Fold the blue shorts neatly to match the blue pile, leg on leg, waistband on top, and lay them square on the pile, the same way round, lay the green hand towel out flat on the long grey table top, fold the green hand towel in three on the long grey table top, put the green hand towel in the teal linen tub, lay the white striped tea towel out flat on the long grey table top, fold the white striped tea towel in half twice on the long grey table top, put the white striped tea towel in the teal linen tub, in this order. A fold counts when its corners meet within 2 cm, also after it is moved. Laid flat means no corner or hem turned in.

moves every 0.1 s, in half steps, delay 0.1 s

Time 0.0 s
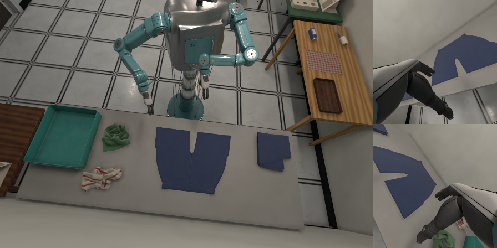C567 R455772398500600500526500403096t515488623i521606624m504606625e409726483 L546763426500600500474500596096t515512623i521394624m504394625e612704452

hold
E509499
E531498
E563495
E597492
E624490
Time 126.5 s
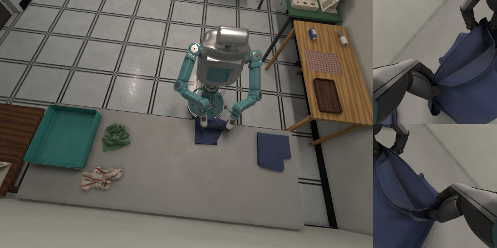C567 R555826387502599513506513401000t517541623i522556625m505556625e509799458 L602826382501599513525487596002t518460623i520443624m504444624e659800443

R491540487514502501500 L509542485514498497500
R491536489514502501500 L509540487514498497500
R489532491512500501500 L509536489512500497500t499489496m500503499
R490526495510500501500 L509530491510500499500
R490520497508500501500 L510524495508498499500
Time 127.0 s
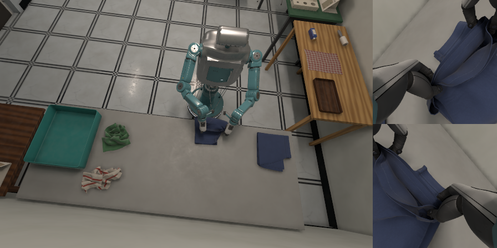C567 R554836384503596527505527404000t518541623i522557625m505556625e514797455 L602837379503596527524473593002t518460623i521443625m504443625e654799442

R492512499 L510514497504498498500
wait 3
R490502499
hold
hold
R500500500500500500500 L500500500500500500500
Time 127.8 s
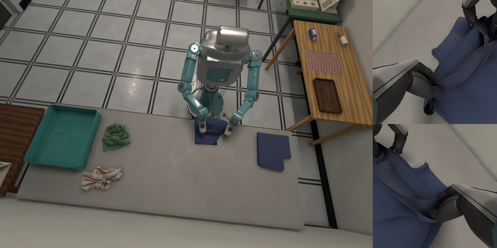C567 R554838383503595531505530405000t518541623i522557625m505556625e516797454 L602839379502595531524470592001t518460623i521443625m504444625e653798442

hold
hold
hold
R500500500500500500500 L500500500
hold
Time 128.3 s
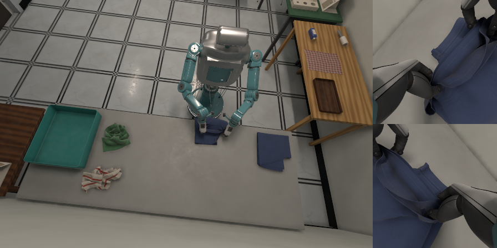C567 R555838383504595531505531405000t518541623i521557625m505556625e516797454 L602839379502595531524470592001t518460623i521443625m504444625e652798442

hold
hold
R492502501t499512496i499490497 L508502499t499486495i499511496m501504498
R488504501500502502500t499511496i499491497 L512504499500500498500
R488504499t498507498i499493498m500498499 Lt499490496i499508497m500503498
Rt497499500i499498499m499501500 L510502497t498500499i500502499m500498500
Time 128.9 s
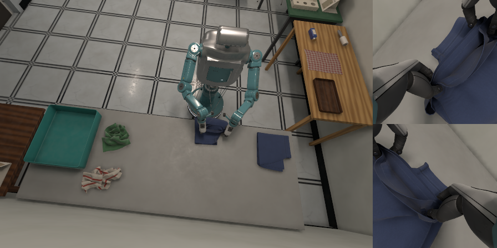C567 R554839384504595531505531405000t518541624i521557626m505556625e516797455 L602839379502595531524470592001t518459623i521443625m504444624e653798442

Rt497492501i500503500m499504501 L508502497t497507501i500498500m500496501
Rt497493501i500501500m500503501 Lt497508501i500497500m500496501
Rt498489500i500507500m500506500 Lt498510502i500493501m500494501
R502500498t499497500i500502500m500502500 L500500498500500498500t499505500i500496500m500497500
Rt500494500i500506500m500506500 Lt500505500i500495500m500495500
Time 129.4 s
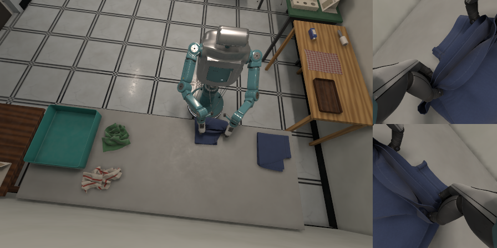C567 R553839383503595531504531405014t515532624i521561625m504561625e516797455 L604840378503595531523469592016t515469625i521438625m504438626e653798442

R500500496t500499500i500502500m500503500 L498500496t500501500i500499500m500499500
R500500496t500494500i500506500m500507500 L500502496t500505500i500495500m500495500
R499500492498500502500t500498500i500502500m500502500 L499502492t500502500i500498500m500497500
R496500482496500502500t500495500i500504500m500504500 L502502482496500500500t500504500i500496500m500496500
R494500472492500501500i500503500 L506502471492500501500
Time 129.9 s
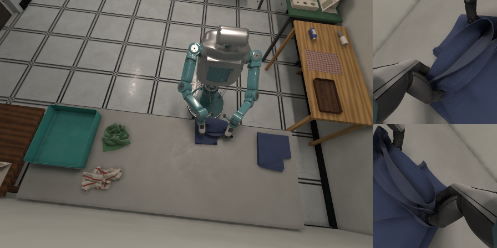C567 R553839382502595530504530405025t515527624i521567626m504567625e516796454 L604840377504595530523470592026t515474624i521433625m504433625e652797441

R493500468490498499500 L509502465488502501500
R493500466488498501500 L511500465486502501500
R493498464486498501500 L513500465486502503500
R493496466484496501500 L515500465484504503500
R488494475482496502500 L517496470482506502500
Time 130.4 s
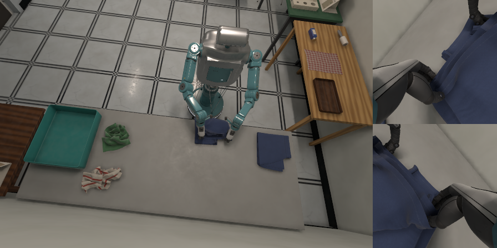C567 R551839373502598520505520402030t515524624i521569626m504569625e518794452 L606840367503598520525480595030t515476624i521431625m504431625e652796440

R482490483482494502500 L520492480482506502500
R479480492484492499500 L519482488484508503500
R478470498486490499500 L516472495488510503500
R478468502490490501500 L512466497490510501500
R478468502492492501500 L510462499492508501500
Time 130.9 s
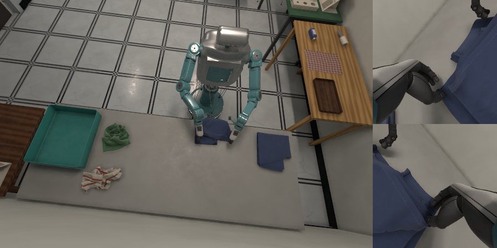C567 R547835369500600507512507401030t515524624i521569626m504569625e513796455 L610837363501600507531493595030t515476624i521431625m504431625e658797441

R478466500494492501500 L508460499494508501500
R478464502496492500500 L506462499496508500500
R478464502496492500500 L504462500496508500500
R480466502498492498500 L506462499498506500500
R480468502498494500500 L506462499498506500500
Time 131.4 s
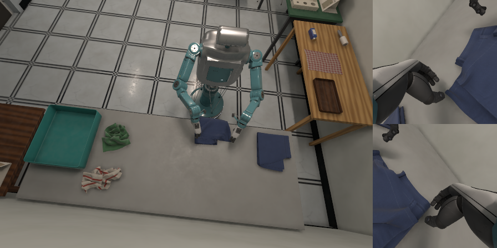C567 R540825369499600501520501402030t515524624i521569626m504569625e506794456 L612826362501600501539499592030t515476624i521431625m504431625e662796441

R482472502498494500500 L502468500498506500500
R486478501498494500500 L502474500498506500500
R490482501 L502480500
hold
L500498500
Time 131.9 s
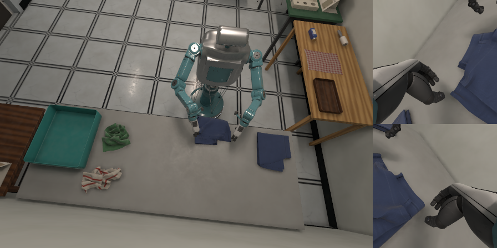C567 R537819370500600500524500403030t515524624i521569626m504569625e503792456 L613819362501600499543500590030t515476624i521431625m504431625e664793440

hold
L500500500500502500500
hold
hold
L498500500500498500500
L492504501500496500500t500501500i500499500m500499500
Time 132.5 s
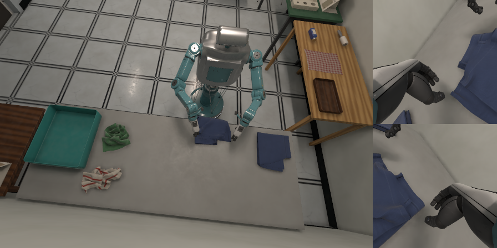C567 R536818370500600500524500403030t515524624i521569626m504569625e503791456 L613818362501600499544500590030t515476624i521431625m504431625e664792440

L484508503500492500500t500502500i500498500m500498500
L476512506502488502500t500503500i500497500m500497500
L470516507500486502500i500498500
L468522507500482500500t501503500i500497500m500497500
L466526507500482500500i500498500
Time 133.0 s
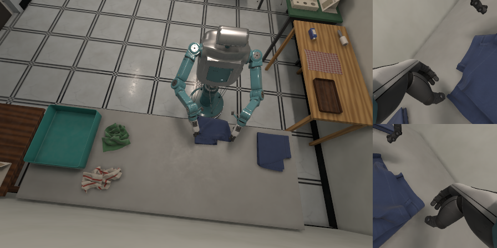C567 R537819370500600500524500403030t515524624i521569626m504569625e503791456 L609821363500600500536500593035t515478624i521428625m504428625e660794440

L466530507500482502500t500504500i500497500m500497500
L470534507500482502500t500502500
L476536506500484500500t500503500i500498500m500498500
L480540506500484500500
L486542503500486500500t500501500e486510505
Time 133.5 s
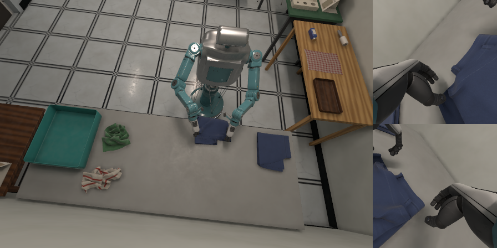C567 R537819370499600500524500403030t515524624i521569626m504569625e503791456 L601829365500600500520500598042t515482624i521424625m504425626e653798442

L490544503500490500500
L494540501500492500500
L496538502500494500500
L498530502500496500500
L500522500
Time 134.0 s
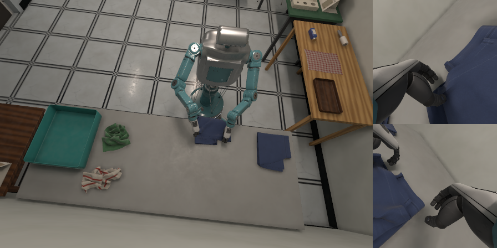C567 R537819370499600500524500403030t515524624i521569626m504569625e503791456 L598839366500600501511500599044t515483624i521424625m504424626e650801443

L500512500500498500500
hold
L500500500
hold
Lt500498500i500502500m500502500
Lt500495500i500503500
L500500502t500498500i500502500m500503500
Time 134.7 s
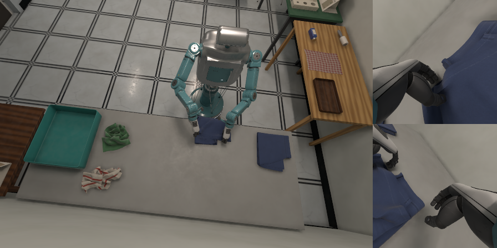C567 R537819370500600500524500403030t515524624i521569626m504569625e503791456 L598843366500600500509500600042t515482624i521425625m504425626e650802444

Lt500497500i500502500
L500500502t501491498i500506499m500504499
Lt500498500i500502500m500501500
Lt500501500
Lt499502501i500500501m500502501
Lt500495499i500504499m500502499
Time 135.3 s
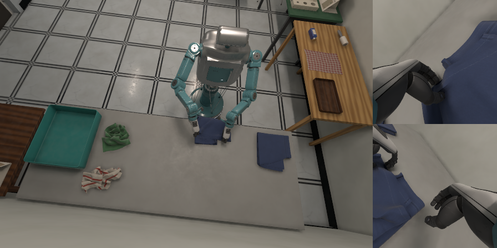C567 R537819370500600500524500403030t515524624i521569626m504569625e503791456 L598843366500600500509500600033t515476624i521429625m504428625e650802444

L500500502t501487497i499508498m500505498
Lt501486497i499509498m500505498
Lt500493499i500504500m500503500
Lt500500501
Lt500501501m500501501
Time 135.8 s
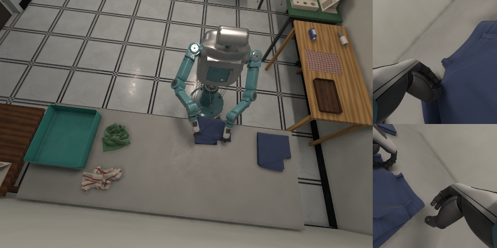C567 R537819370500600500524500403030t515524624i521569626m504569625e503791456 L598843366500600500509500600016t516466623i521437624m504434625e650802444

Lt500501501m500502500
L500500502t500497500i500503500m500503500
Lt500498500
L500500502t500493498i500506499m500504499
L500500502t501491497i500506498m500505499
Lt501488496i499508498m500506499
L502500502t501490497i499507498
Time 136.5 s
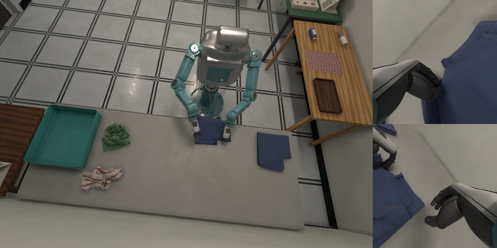C567 R537819370500600500524500403030t515524624i521569626m504569625e503791456 L598843367500600500509500600007t516462622i521442624m504438624e650803445

L500500502t501491497m500503499
L500500502t501490496i500508497m500503499
Lm500503499
L500500502t501491497i500507498
Li500508498
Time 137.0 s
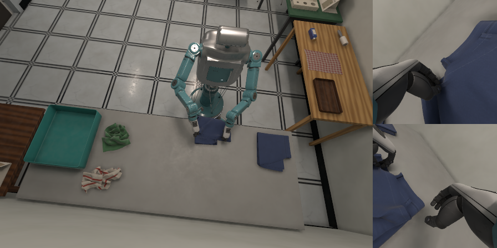C567 R537819370500600500524500403030t515524624i521569626m504569625e503791456 L598843367500600500509500600000t516458621i521444624m504444623e651803445

Lt501490496i500509497m500502500
Lt501489496i499510497m500503500
L500500502
Lt501488495i499510496
Lt501487495i500510496m500503499
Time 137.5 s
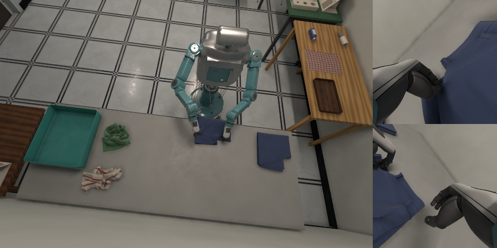C567 R537819370500600500524500403030t515524624i521569626m504569625e503791456 L598843368500600500509500600000t516458622i520445625m504446624e651803445

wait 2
Lt501486495i499511496
L502498500
L504492500
L506486499m501503499
L506484499t501486494i499512495
L508486499
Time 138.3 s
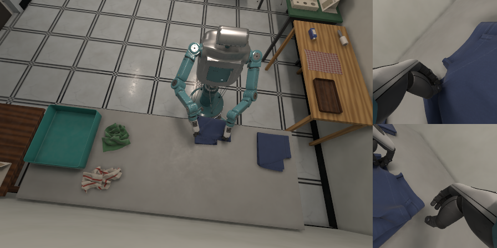C567 R537819370500600500524500403030t515524624i521569626m504569625e503791456 L599841368500600500509500600000t516457623i521444625m504447624e652803445

L508486499
L506488499
hold
hold
hold
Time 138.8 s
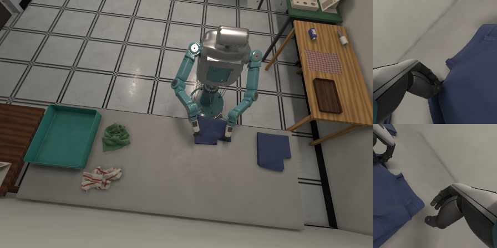C567 R536819370500600500524500403030t515524624i521569626m504569625e503791456 L601838368500600500509500600000t516457623i521444625m505447624e653802444

L504498500
L510496497
L514494495
L517494492
L521494492
L525496492
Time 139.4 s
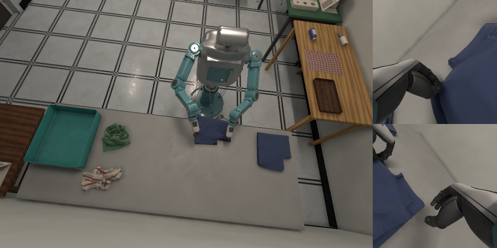C567 R537819370500600500524500403030t515524624i521569626m504569625e503791456 L603837367500600500510500600000t516457623i521444625m505447624e654802444

L525498492
L524502494
L524506494
L524508494
L522510494
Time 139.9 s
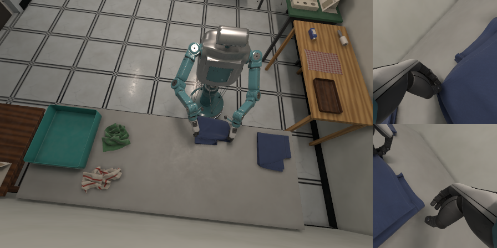C567 R536819370500600500524500403030t515524624i521569626m504569625e503791456 L609837365500600501509499600000t516457623i521444625m505447624e658802444

L518512494
L514512497
L510510497
hold
L502502500
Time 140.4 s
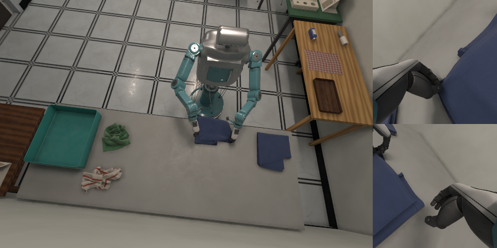C567 R536819370500600500524500403030t515524624i521569626m504569625e503791456 L614840364500600500509500600000t516457623i521444625m505447624e661803445

hold
hold
L496506502t501482492i499515494m500504498
L493510507t502478489i499517492m500506497
L495510506t501484493i499513494m500503498
L496506502t500498499i500504498m500497500
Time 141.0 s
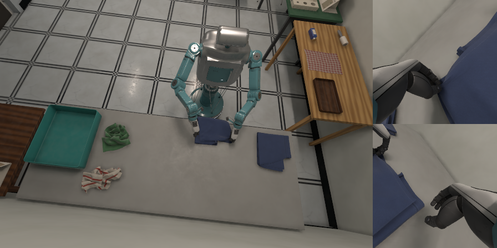C567 R537819370500600500524500403030t515524624i521569626m504569625e503791456 L613841364500600500509500600000t516457623i521444625m504448623e660803445

Lt499508502i500497501m500493502
Lt499510502i500496501m500493502
Lt499510502
Lt499505501i500497500
Lt500504500i500497500m500497500
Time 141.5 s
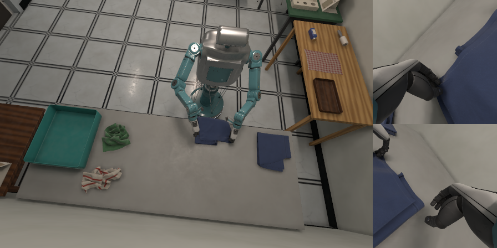C567 R537819370500600500524500403030t515524624i521569626m504569625e503791456 L613842365500600500509500600010t515466624i521440626m504440625e660804446

Lt500502500m500497500
Li500498500
Lt500501500i500498500m500498500
Lt500503500i500496500m500496500
Li500497500m500497500
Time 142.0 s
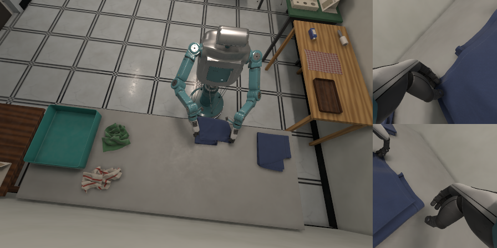C567 R537819370500600500524500403030t515524624i521569626m504569625e503791456 L613842365500600500509500600018t515469625i521437626m504437625e660804446

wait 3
Lt500502500i500498500m500498500
Lt500504500i500497500m500497500
Lm500497500
Lt500502500
hold
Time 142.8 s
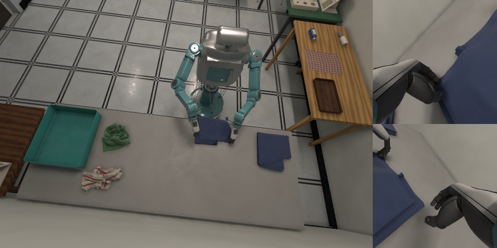C567 R537819370500600500524500403030t515524624i521569626m504569625e503791456 L613842365500600500509500600028t515475625i521432626m504432625e660804446

hold
Lt500502500i500498500m500498500
Lt500503500i500496500m500497500
Li500497500
hold
Lt500502500i500499500m500498500
L500498502t500504500i500497500m500497500
L502492502500502500500t501502500i500498500m500499500
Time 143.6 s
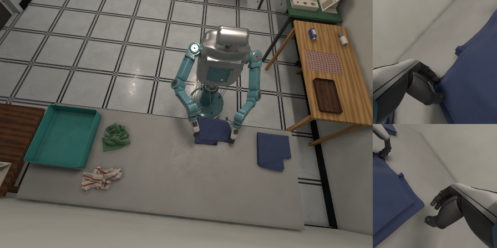C567 R537819370500600500524500403030t515524624i521569626m504569625e503791456 L613842365500600500509500600036t515478624i521428626m504428625e660804446

L504480504500504500500t501504500i500496500m500496500
L506466505500508500500t500502500i500498500m500498500
L507460507500510500500t500504500i500497500m500496500
L511460507500508500500t500502500m500499500
L508462505500508500500t500503500i500498500m500498500
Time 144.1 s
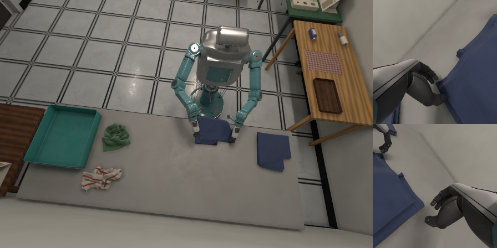C567 R537819370500600500524500403030t515524624i521569626m504569625e503791456 L614835366500600500514500599044t515483625i521424626m504423625e663803445

L508462505500510500500e519482492
L506464505500510500500i500499500m500498500
L506468505500506500500m500499500
L505474506500506500500i500499500
L504480504
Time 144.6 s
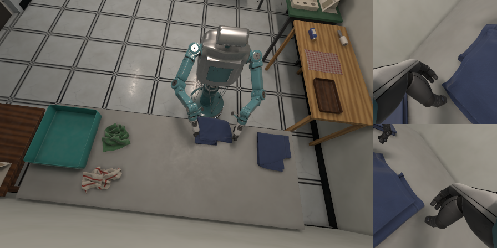C567 R537819370500600500524500403030t515524624i521569626m504569625e503791456 L616826367500600500522500598049t515485625i521422626m504421625e667799444

L502488502
hold
hold
hold
R503500510498500500500t500499500i500501500m500502500 L499500508498502500500t500501500i500499500m500499500
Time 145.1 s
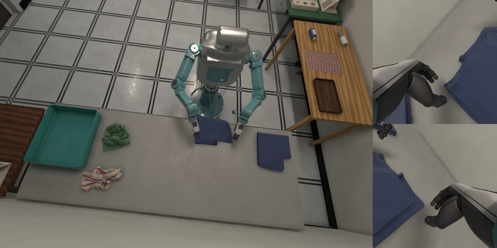C567 R537819370500600500524500403030t515524624i521569626m504569625e503791456 L617823368500600500523500597050t515485625i521421626m504421625e668798444

R506500520494502499500t500498500i500502500m500503500 L497500516496502500500t500502500i500498500m500498500
R507500532492502499500t500496500i500504500m500504500 L496500526492502503500
R509500537490504499500t500498500i500502500m500502500 L495500531488502503500t500502500i500498500m500498500
R512502543486504499500t500495500i500505500m500504500e467526535 L493502537486504503500t500503500i500498500m500498500
R514502547484504497500t500498500i500502500m500502500 L492502541486504503500i500498500m500498500
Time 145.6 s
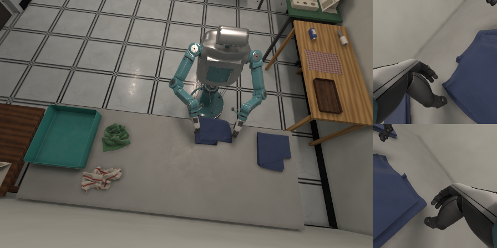C567 R538819375500600494522494403037t515521624i521573626m504573625e499796461 L616823372498600494525506597053t515487625i521419626m504419625e672802447

R512502549484504497500t500494500i500506500m500506500 L492502545484502505500t500503500i500497500m500497500
R512504551484504497500t500498500i500501500m500502500 L492502545484502505500
R515506553482504498500t500493500i500506500m500506500 L492502547482504504500t500503500i500497500m500497500
R515506555482506496500t500498500i500502500m500501500 L492500547480504504500
R517508557478506496500t500493500i500507500m500506500 L490502551478502506500t500503500i500497500m500497500
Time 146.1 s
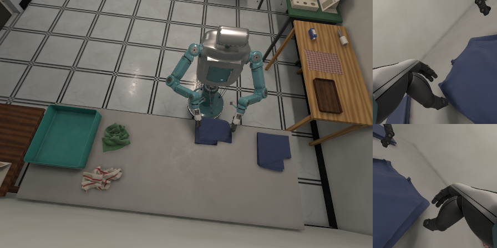C567 R542819389502597476518476404050t515515624i521579626m504579625e491804472 L613823385494597477528523593061t515491625i522415626m504415625e678809455

R517510561476504496500t500498500i500502500m500502500 L491502555476502506500t500503500m500497500
R518512565474504496500t501493500i500506500m500507500 L489502559474502506500i500497500
R518512567471504494500t501498500i500501500m500502500 L489502561470502507500t500503500m500498500
R518514565470504497500t500494500i500506500m500506500 L489504561468502507500e524530564
R517516561468504497500 L491506559468502507500e520528567
